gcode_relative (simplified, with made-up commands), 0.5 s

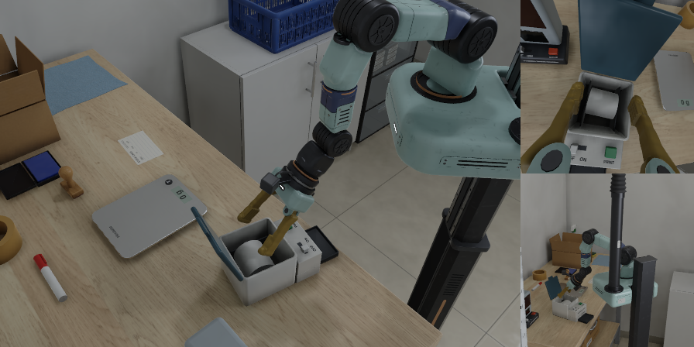R 387 203 139, 55 34 -77, 52 -86 0, 72. Camera 344 747 796, 5 -73 -68, -100 -7 1

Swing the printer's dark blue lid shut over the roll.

G91 G1 X-0.1 Y0.0 Z2.9 A0.0 B0.0 C1.2 S72.5
